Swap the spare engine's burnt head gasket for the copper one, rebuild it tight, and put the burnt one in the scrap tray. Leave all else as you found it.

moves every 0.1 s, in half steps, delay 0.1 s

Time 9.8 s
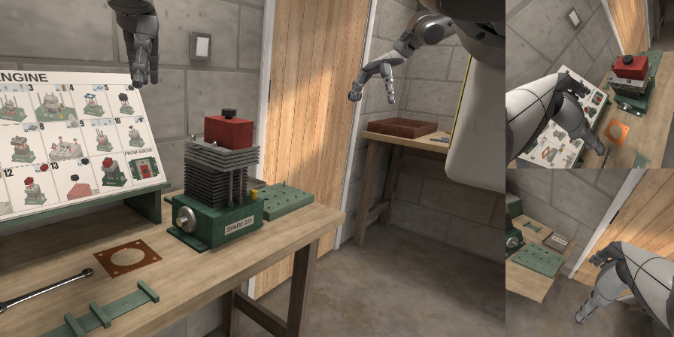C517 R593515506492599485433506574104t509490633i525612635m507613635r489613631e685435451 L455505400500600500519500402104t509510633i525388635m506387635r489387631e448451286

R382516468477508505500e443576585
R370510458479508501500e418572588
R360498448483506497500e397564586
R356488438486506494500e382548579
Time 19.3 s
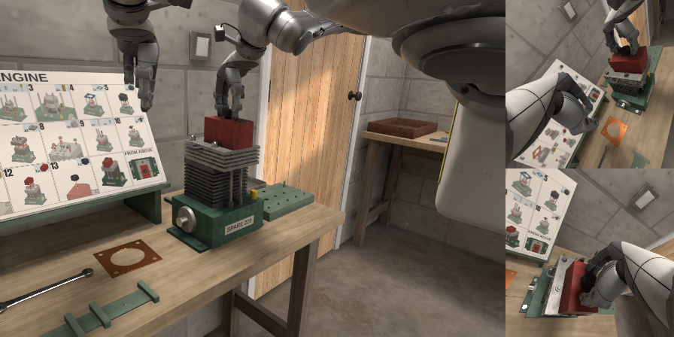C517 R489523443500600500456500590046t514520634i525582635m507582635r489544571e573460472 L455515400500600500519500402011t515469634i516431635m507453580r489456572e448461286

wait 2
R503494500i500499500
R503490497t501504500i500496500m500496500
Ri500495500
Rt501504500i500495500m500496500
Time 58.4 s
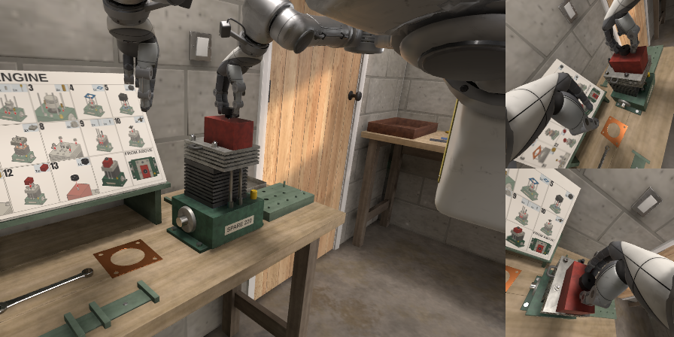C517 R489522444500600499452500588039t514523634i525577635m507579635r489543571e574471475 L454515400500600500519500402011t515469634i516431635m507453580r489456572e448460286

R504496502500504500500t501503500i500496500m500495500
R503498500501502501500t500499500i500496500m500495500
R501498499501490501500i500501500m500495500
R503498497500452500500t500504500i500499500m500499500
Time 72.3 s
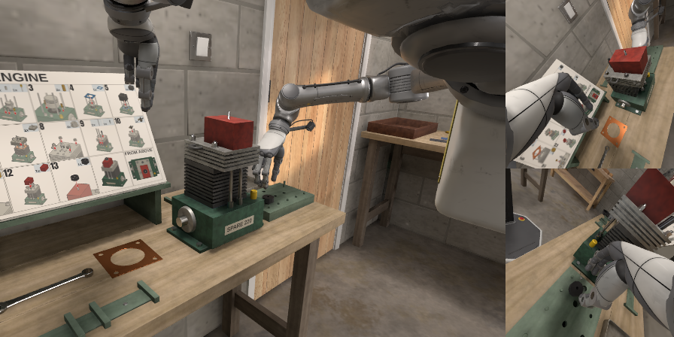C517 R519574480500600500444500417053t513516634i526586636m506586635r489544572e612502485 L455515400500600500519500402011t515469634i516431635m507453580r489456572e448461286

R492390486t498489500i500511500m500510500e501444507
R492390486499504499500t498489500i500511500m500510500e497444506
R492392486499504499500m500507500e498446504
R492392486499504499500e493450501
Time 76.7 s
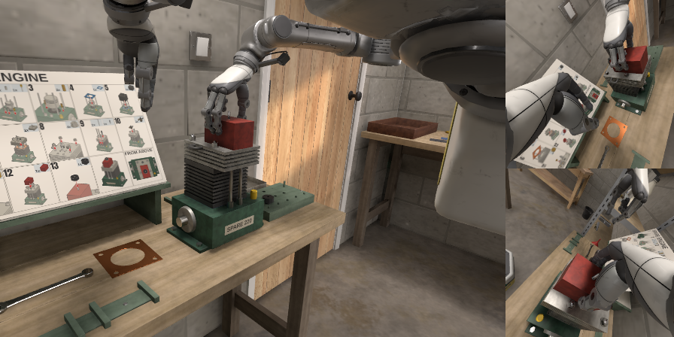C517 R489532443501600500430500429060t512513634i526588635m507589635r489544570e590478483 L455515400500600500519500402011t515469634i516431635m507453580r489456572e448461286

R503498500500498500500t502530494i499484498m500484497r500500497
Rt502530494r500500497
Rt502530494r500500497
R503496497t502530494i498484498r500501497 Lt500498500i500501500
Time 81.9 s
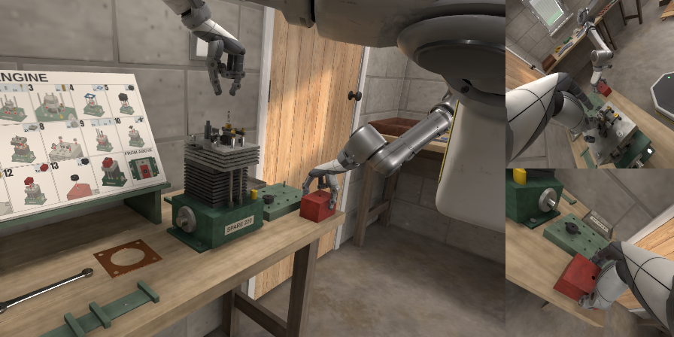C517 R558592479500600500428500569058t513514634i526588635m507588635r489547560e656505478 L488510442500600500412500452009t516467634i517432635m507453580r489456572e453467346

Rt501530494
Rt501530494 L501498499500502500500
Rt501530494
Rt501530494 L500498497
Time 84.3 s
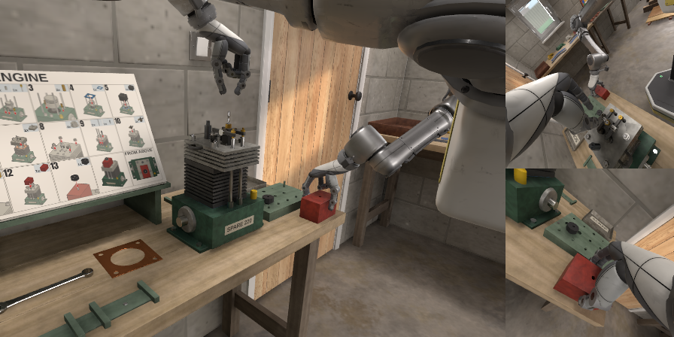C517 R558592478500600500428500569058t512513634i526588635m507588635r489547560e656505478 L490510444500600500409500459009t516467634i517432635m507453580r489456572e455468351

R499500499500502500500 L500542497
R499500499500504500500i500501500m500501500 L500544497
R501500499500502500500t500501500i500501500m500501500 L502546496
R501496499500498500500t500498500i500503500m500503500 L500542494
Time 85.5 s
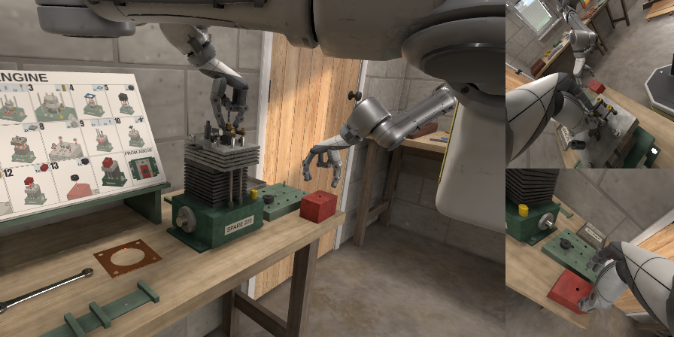C517 R557572479500600500424500565066t512510634i526592636m507594635r489544572e659493479 L490529444500600500409500459009t516467634i517432635m507453580r489456572e454479350

R484450498499464501500t500506500i500497500m500495500r500500499 L500498497
R483444500500464500500t500501500i500498500m500498500r500500499
R482440501500462500500t500504500m500497500
R480440499500462500500t500499500m499500500r500500501
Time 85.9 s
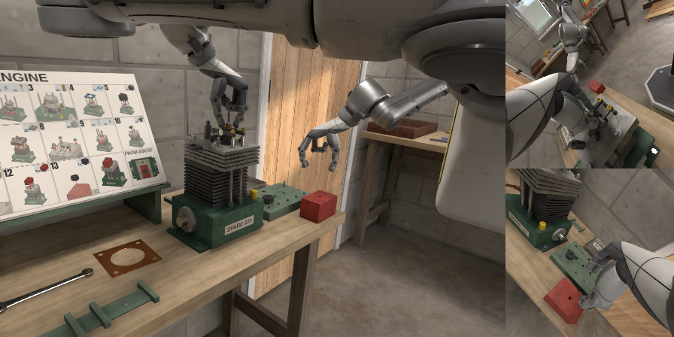C517 R553561479500600500410500543061t512513634i525590636m507590636r489544571e660482479 L490529444500600500409500459009t516467634i517432635m507453580r489456572e454479350

R480440499499464501500
R482442498500464500500
R482442498500464500500
R480440499500464500500m501500500
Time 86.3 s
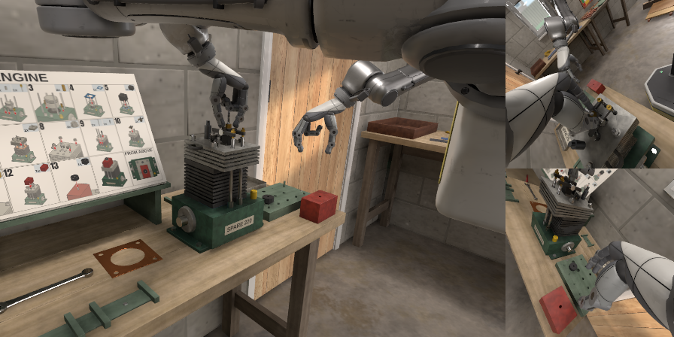C517 R549549479500600500401500517061t512512634i525590636m506590636r489544572e659472478 L490529444500600500409500459009t516467634i517432635m507453580r489456572e454479350

R482440501500464500500
R482442501500462500500
R482442498500462500500
R480442497499462499500
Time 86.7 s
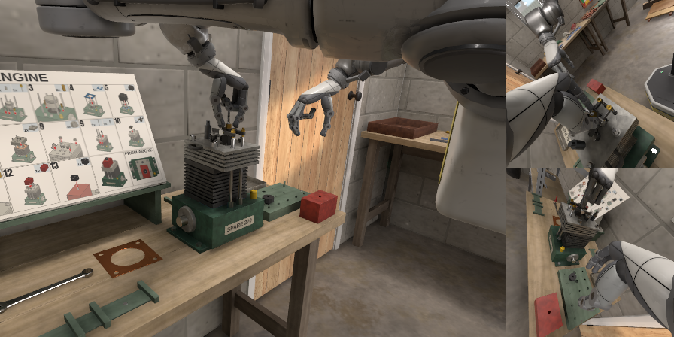C517 R545537480499600500401499490061t512512634i525590636m507590636r489544572e656464478 L490529444500600500409500459009t516467634i517432635m507453580r489456572e454479350

R480440497499464499500
R482442498501464499500e460484510
R482444498501464499500e460486510
R482448498499466499500
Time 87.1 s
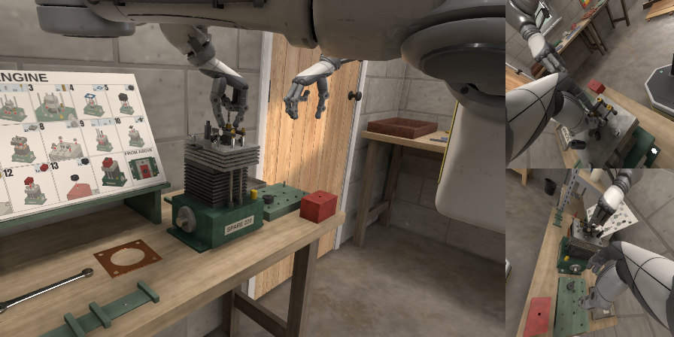C517 R541525480499600501407500464061t512512634i525590636m507590636r489544572e651459479 L490529444500600500409500459009t516467634i517432635m507453580r489456572e454479350

R487460498499474499500
R492472497499484499500
R497486497500492500500
R500494497
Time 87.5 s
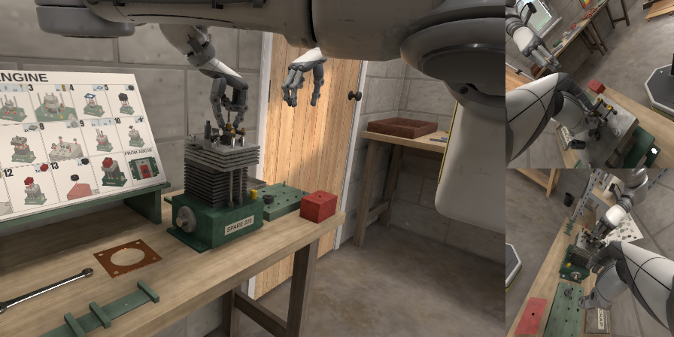C517 R538517480499600500414499449061t512512634i525590636m507590636r489544572e645458481 L490529444500600500409500459009t516467634i517432635m507453580r489456572e454479350

hold
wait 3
R499498496
R497498494
hold
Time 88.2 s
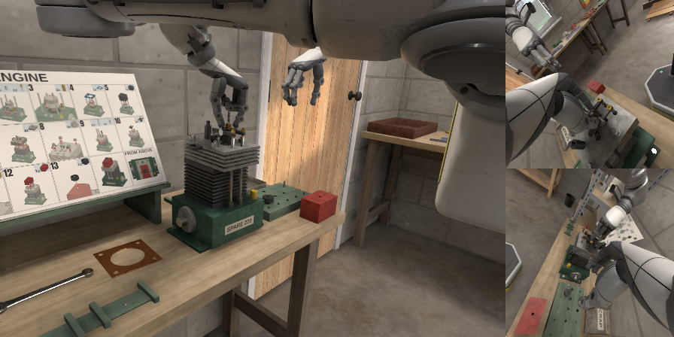C517 R538517480499600500414499448061t512512634i525590636m507590636r489544572e645458481 L490529444500600500409500459009t516467634i517432635m507453580r489456572e454479350

hold
R500498494
hold
R500498497 Lt500496500i500503500
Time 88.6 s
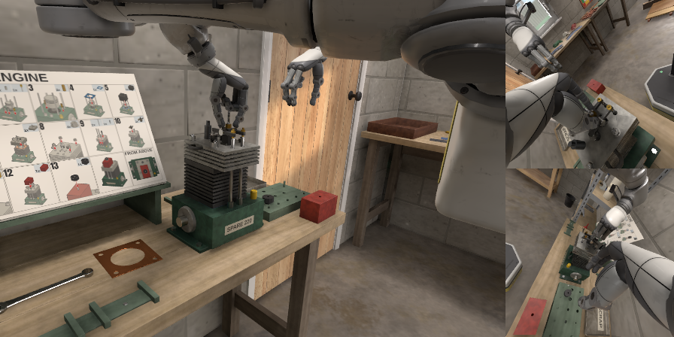C517 R538517480499600500414499448061t512512634i525590636m507590636r489544572e645458481 L490529444500600500409500459009t516467634i517432635m507453580r489456572e454479350

L500498497500496500500t501495500i500505500
Lt501495500
L500498497500500500500t500500499i501505500
Lt500497499i500503499r500500499
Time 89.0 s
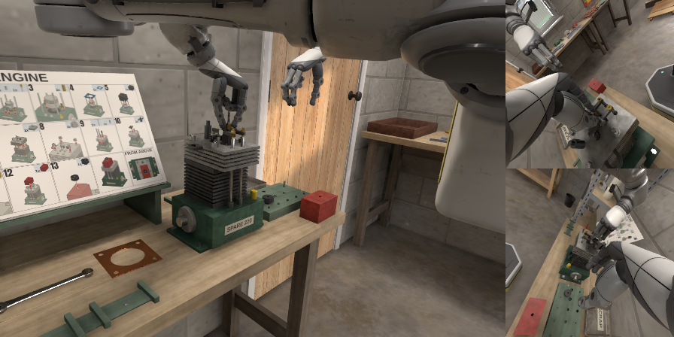C517 R538517480499600500414499448061t512512634i525590636m507590636r489544572e645458481 L489529444500600500410500457004t516464635i517436636m507453580r489456572e454479350

L500498497500498500500t501492498i501506498m500500499r500500498
L499498496500476500500t501487497i501510497m500500496r500500497
L499498496501438501500t501487496i502510496r500500497
L499498496501410501500t501487496i502511496m500500497r500500497e478460441
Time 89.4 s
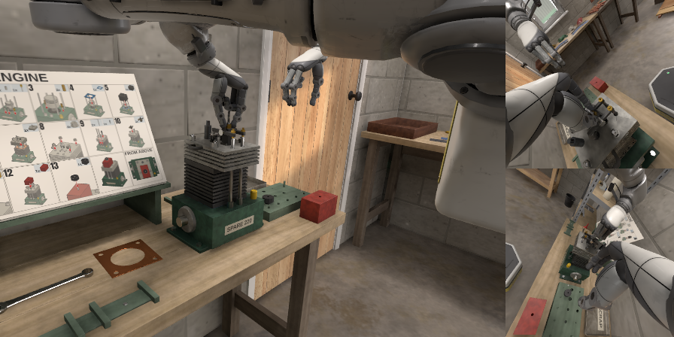C517 R538517480499600500414499448061t512512634i525590636m507590636r489544572e645458481 L489529444500600499415499447002t516463634i517437636m507453577r489456569e453478348

L500498494503404500500t501489496m500500497r500500497
L503498494503406500500t501489497m500500497r500500497e490476466
L504498496503406500500t501490497m500500497r500500497e492518483
L503498497503402500500t501490497m500500497r500499497
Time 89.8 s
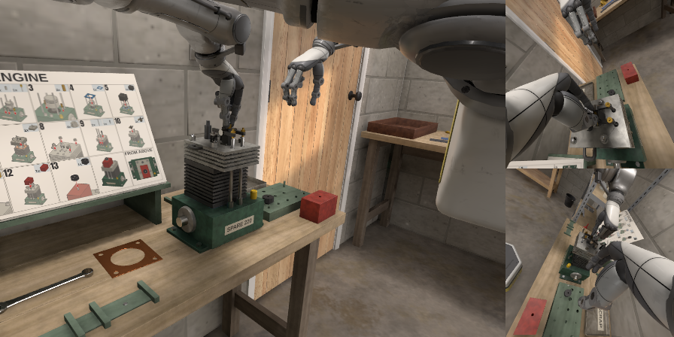C517 R538517480499600500414499448061t512512634i525590636m507590636r489544572e645458481 L489529443500600499469499405001t517461634i517437635m507452574r489456565e449470338

L501498499503398500500t501490497m500500497r500499497
L503498497501394501500
L503500497500394503500t501490497m500500497r500499498
L501500499500402503500t500492498i501509498
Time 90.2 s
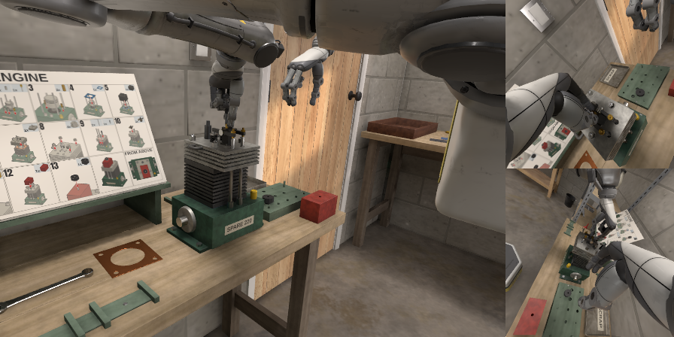C517 R538517480499600500414499448061t512512634i525590636m507590636r489544572e644458481 L489529443501600500542499409000t517461634i517437635m507452570r489455562e450475342

L500498497500442503500t500498499i500503499m500500501r500500501
L500498497500490503500t500501500i500500499
L500498497499542501500i500499500e485498473
L500498494500582500500i500499500
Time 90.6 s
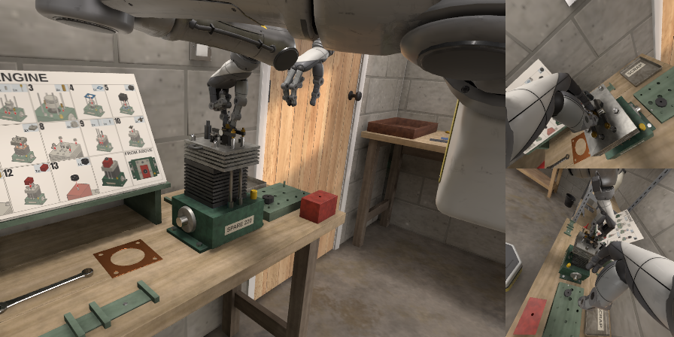C517 R538517480499600500414499448061t512512634i525590636m507590636r489544572e644458481 L490529444500600500566500425003t516463634i517436635m507452571r489455562e454476351

L499498496500602500500t500501500i500499500
L499500496500606500500t500503500i500498500e480488447
L497498497501602499500
L499496499503598497500i500498500
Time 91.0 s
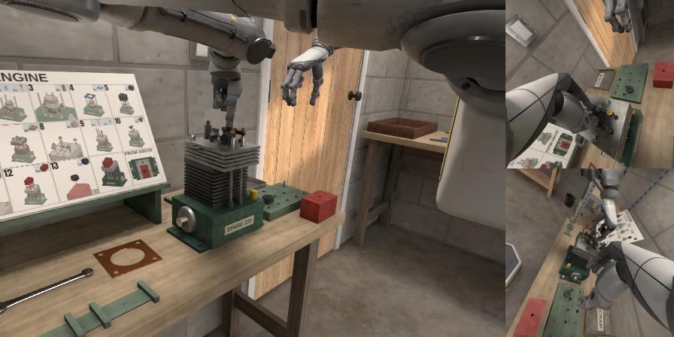C517 R538517480499600500414499448061t512512634i525590636m507590636r489544572e644458481 L490530443499600498500498400006t516465634i517434635m507452571r489455563e450475340

L497494497502596496500
L499496499500594497500m500500502r500501502
L501498499500598497500i500501500
L503498497500602497500i499500500m500501505r500501504
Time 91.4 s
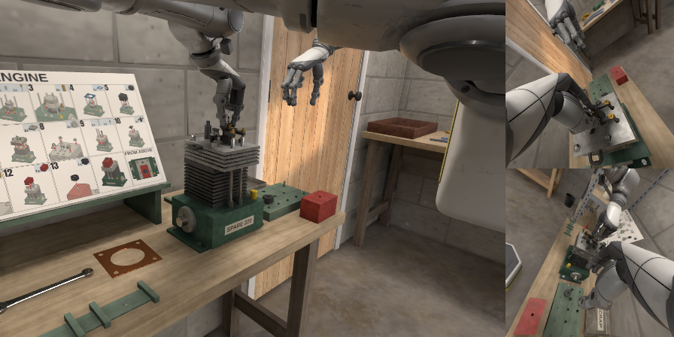C517 R538517480499600500414499448061t512512634i525590636m507590636r489544572e645458481 L489529444499600499436499423008t516466634i517432635m507452572r489456564e450472340

L503498497500578497500t501497500i500503500m500501508r500501507
L503496497499532499500t501496500i500505500
L502496496499506499500
L502496493500504500500t500501500i501505500
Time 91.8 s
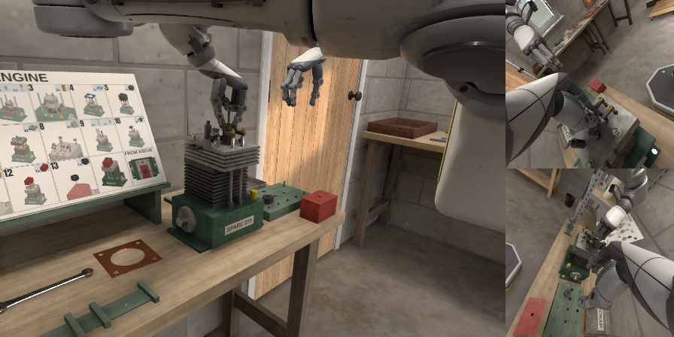C517 R538518480499600500414499448061t512512634i525590636m507590636r489544572e644458481 L489529444500600500410500457003t516464634i517436636m507454580r489457571e453479349

Lt500499500i500502500
L501498499500496500500t501494498i501506498m500500499r500500499
L499498499500468500500t501490497i501510496m500500497r500500497
L497498497499428501500t501488496i502511496m500500496e480472453
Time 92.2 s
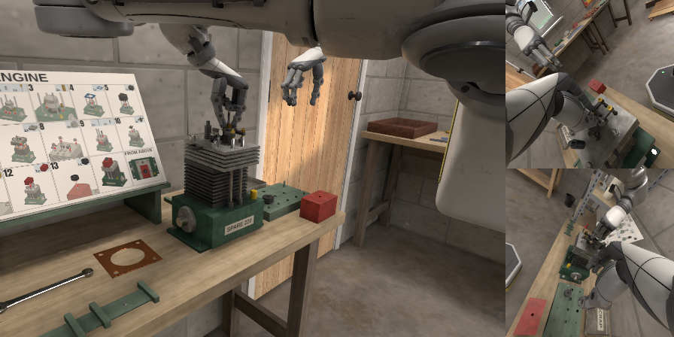C517 R538517480499600500414499448061t512512634i525590636m507590636r489544572e645458481 L490529444500600500411500455002t516464634i517438635m507453580r489457570e453479349

L499498496501406501500t501488497i502509497r500500497
L499498496503404500500t501489497i502510496m500500497r500500497
L502498496503408500500t500490497m500500497r500500497e490488469
L502498496503404500500t500490497m500500497r500500497e493522487
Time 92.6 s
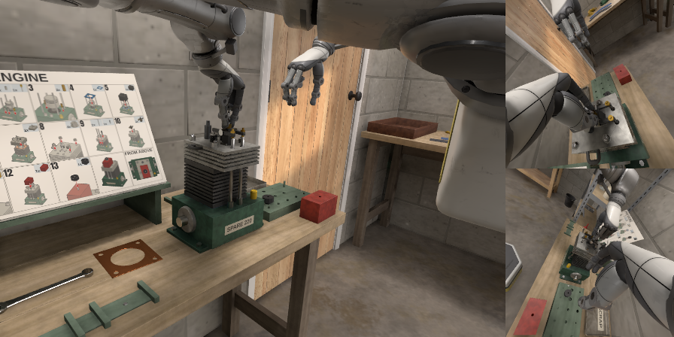C517 R538517480499600500414499448061t512512634i525590636m507590636r489544572e645458481 L489529444500600499456499410001t516462634i518437635m507453575r489457566e450471339

L503498497503400500500t500490497m500500497r500499497
L503498497503398500500t500490497m500500497r500499497
L503498497501396501500t500490497m500500497
L503498497500394503500t500490497m500500497r500499498
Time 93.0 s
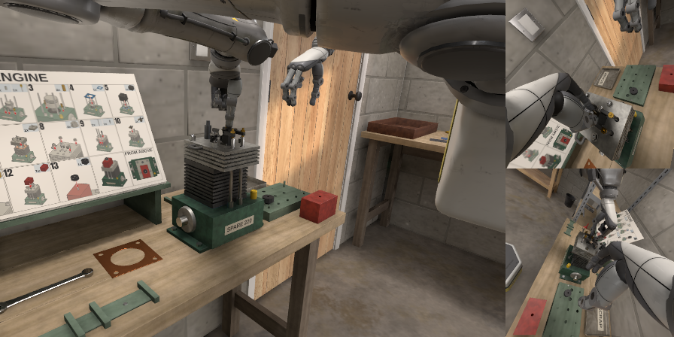C517 R538517480499600500414499448061t512512634i525590636m507590636r489544572e644458481 L489529443501600500527499404001t516462634i518438635m507453571r489456562e450475340

L501498499500408503500t500494498i500507498m500500499r500499499e533496570
L503498497500450503500t500499500i500502500m500500501r500500501
L503498497500500503500t500501500i501500500m500500502
L500498497499552501500i501500500
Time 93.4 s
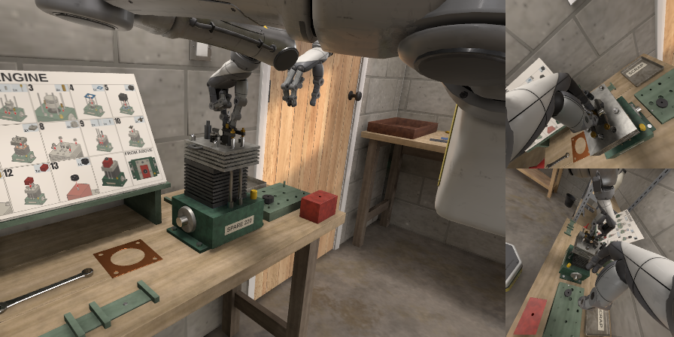C517 R538517480499600500414499448061t512512634i525590636m507590636r489544572e644459481 L490529444500600500570500428002t516463634i517436636m507453570r489455562e455475351

L499500496499588501500t500501500i500500499
L497498494500604500500t500501500i500499499e472498436
L499498496501604499500t500502500i500498500
L500496497501600499500i500499500
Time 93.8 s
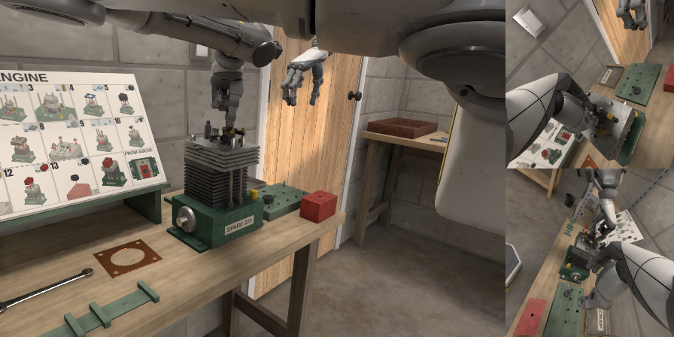C517 R538517480499600500414499448061t512512634i525590636m507590636r489544572e644458481 L490529443499600499514499401004t516464634i518434635m507453571r489455562e450475342

L499498499500598497500
L496496498500596497500t500501500i499499500m500501503r500501504
L499496499502596496500t500501500m500500505r500501505
L501496499500598497500m499500505r500501505
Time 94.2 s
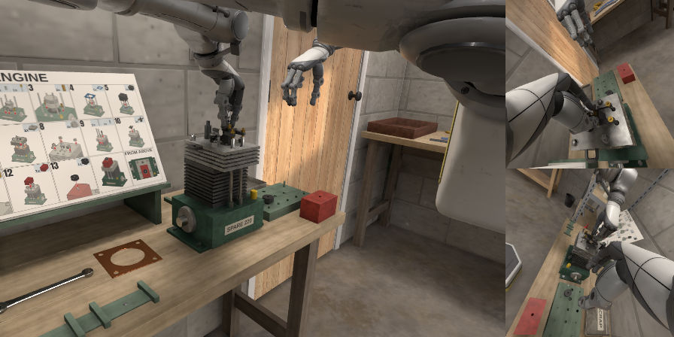C517 R538517480499600500414499448061t512512634i525590636m507590636r489544572e645458481 L489529444499600499447499415006t516466634i517433635m507454573r489456565e449472339

L503498497500600497500t500499500m499499506r500500505
L504496496500570497500t501496500i500503500r500500504
L503498497499526499500i500504500
L500498494499504501500t500501500i500504500
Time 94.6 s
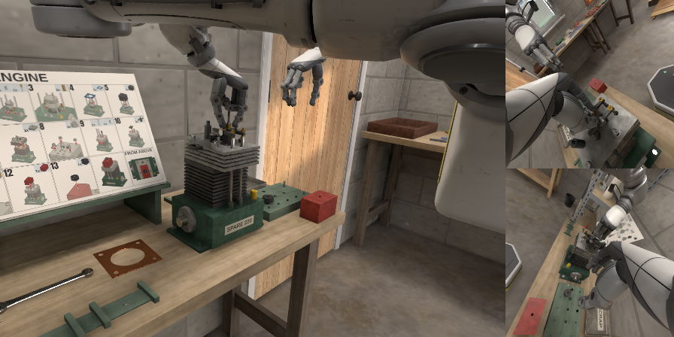C517 R538517480499600500414499448061t512512634i525590636m507590636r489544572e644458481 L489529444500600500410500457005t516465634i517434635m507453580r489457571e453479349

L500496494500504500500i500504500
L502498496500502500500t500497499i500502499
L501500499500492500500t501492499i501506498m500500498r500500498
L499498499500460500500t501490498i501508497m500500496r500500497e488484473
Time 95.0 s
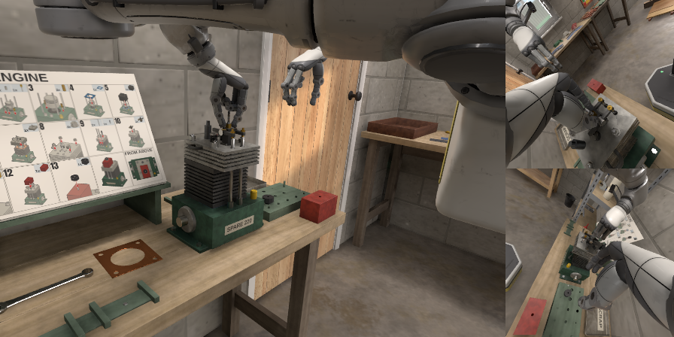C517 R538517480499600500414499448061t512512634i525590636m507590636r489544572e645458481 L490529444500600500409500458004t516465634i517437635m507453580r489457571e454479350

L499498496500422500500t501492498i501506498r500500497
L499498496500404500500t501492498i501506498m500500497r500500497
L500498494503402500500t500492497i501508497m500500497r500500497
L503498494503404500500t501491497i502510497m500500497r500500497e489500471
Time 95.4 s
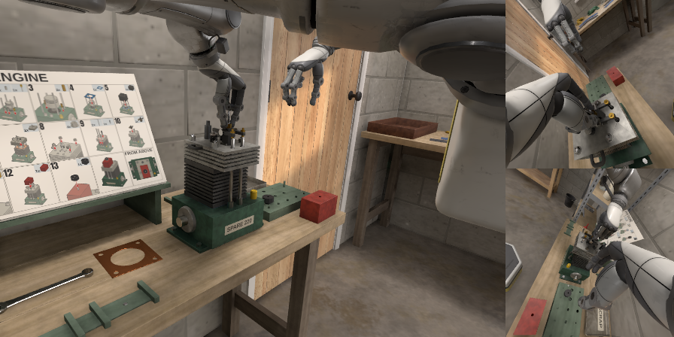C517 R538517480499600500414499448061t512512634i525590636m507590636r489544572e645458481 L489529444499600498445498417002t516463634i517437635m507452576r489457567e450473341

L504498496503402500500t501491497m500500497r500500497
L503498497503398500500t501490497m500500497r500499497
L503498497503396500500t500490497m500500497r500499497
L503498497501396501500t501490497m500500497
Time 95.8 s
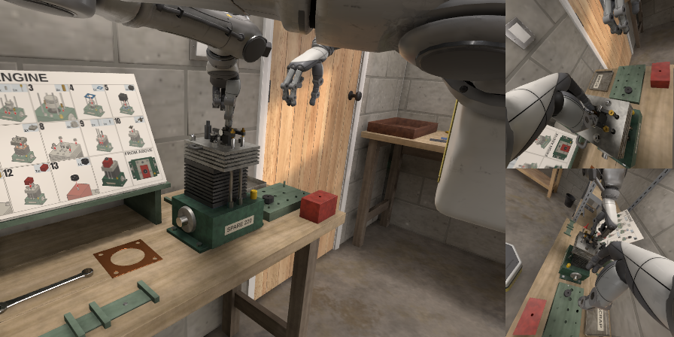C517 R538517480499600500414499448061t512512634i525590636m507590636r489544572e644458481 L489529443500600499514499401001t516462634i518437635m507452572r489456563e449473339

L504498499500394503500t501490497m500500497r500499498
L504498499500416503500t501490497m500499497
L504498499500458503500t501490497r500498499
Lt501490497
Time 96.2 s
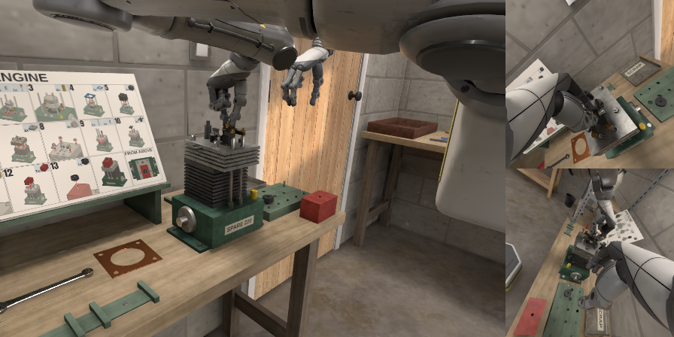C517 R538517480499600500414499448061t512512634i525590636m507590636r489544572e644458481 L489529443501600500571499430002t516462634i518437635m507451568r489455561e454476351

Lt501490497
Lt501491497
L501498499500502500500t500495499i500505499
L501498499500506500500t500501500i500501500
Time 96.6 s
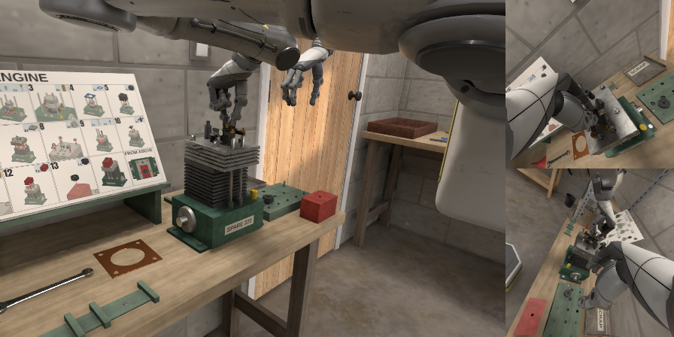C517 R538517480499600500414499448061t512512634i525590636m507590636r489544572e644458481 L489529443500600500572500430002t517462634i518437635m507451567r489453560e455476352

L501498499500530500500i500499500
L500498497500568500500
L499498496500594500500t500501500i500499500e469498433
L497498494501604499500i500499500
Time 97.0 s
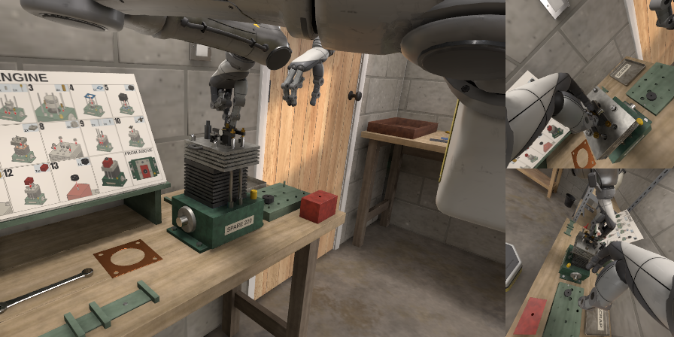C517 R538517480499600500414499448061t512512634i525590636m507590636r489544572e644458481 L490529444500600499545499411004t516464634i518436636m507451567r489453560e453476348

L499496496501604499500t500502500i500498500
L499496496501600499500i500498499
L499498499500596497500m500500501r500501501
L497498500500594497500i499498500m500501505r500502505
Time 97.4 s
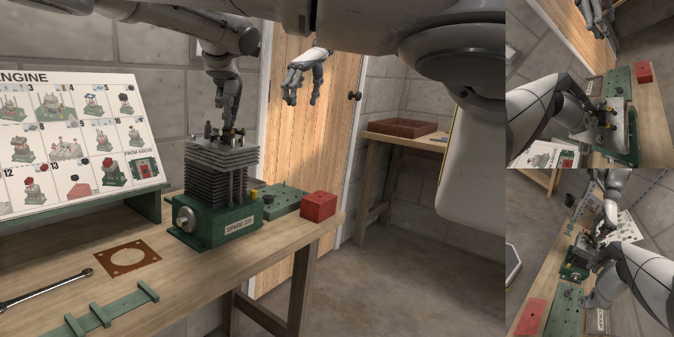C517 R538517480499600500414499448061t512512634i525590636m507590636r489544572e645459481 L489529443498600499473498404007t516466634i518434635m507451567r489453560e449473338

L499496499502596496500t500501500m500501504r500501506
L500496497500600497500r500501506
L503498497500594497500t500499500m500501509r500501507
L506496497500556497500t501496500i500504500
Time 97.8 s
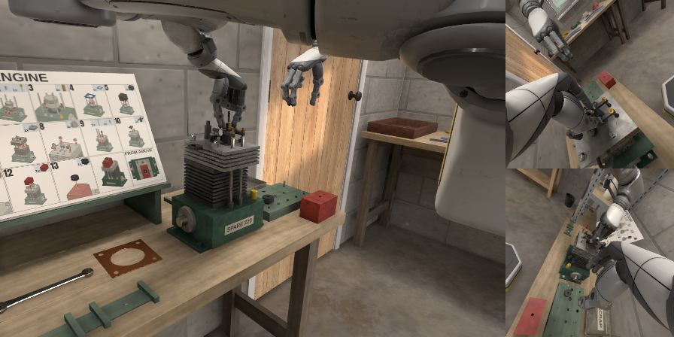C517 R538517480499600500414499448061t512512634i525590636m507590636r489544572e645459481 L489529444499600500418499443008t516466634i517432635m507452572r489456568e451476344

hold
L500498494499504499500t500501500i500505500
L500498494500504500500i501505500
L500498497500500500500i501505500
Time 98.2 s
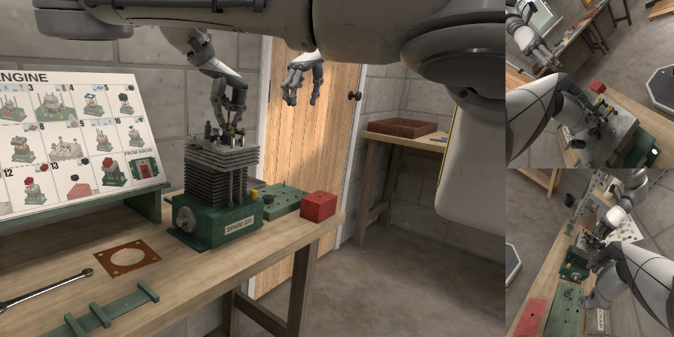C517 R538517480499600500414499448061t512512634i525590636m507590636r489544572e645459481 L489529444500600500409500458004t516465634i517436636m507453580r489456572e453479349

L500498497499486501500t500497500i500503499r500500499e497490491
L500500497499448501500t501492498i501507497m500500497r500500497
L497500497501414501500t501492498
L497500494503402500500t500492498i501507497m500500496r500500497e482456446
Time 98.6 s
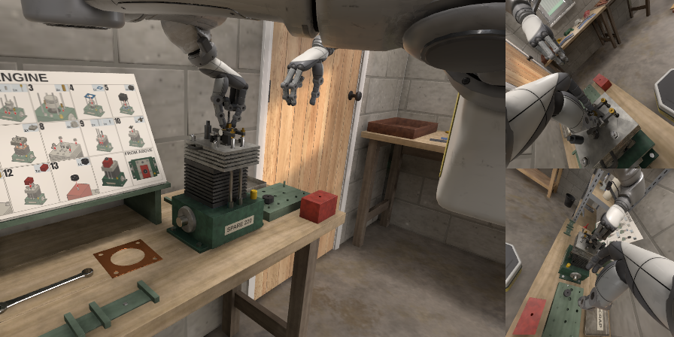C517 R538517480499600500414499448061t512512634i525590636m507590636r489544572e644457481 L489529444499600499422499437003t516465634i517438635m507453578r489456570e452477346

L500498494501402499500t500491498i501509497m500500497r500500497
L503498494501402499500t500491497i501511496m500500497r500500497e493508481
L504498496503402500500t500492497i502511496m500500497r500500497
L503498497504398502500t500491497m500500497r500500497
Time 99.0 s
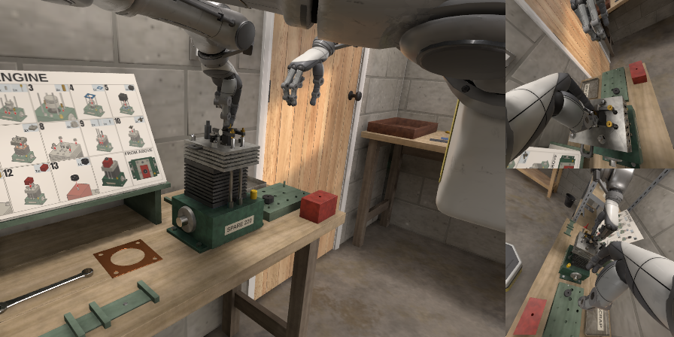C517 R538517480499600500414499449061t512512634i525590636m507590636r489544572e645458481 L489529444500600498483498402001t516463634i517438635m507453574r489456566e449471338

L503498497501396501500t500491498m500500497r500499497
L503498497501394501500t500490498m500500497r500499497
L503498497501398501500t500492498i501509497
L503498497500432503500t500497499i500504499m499500500r500501500
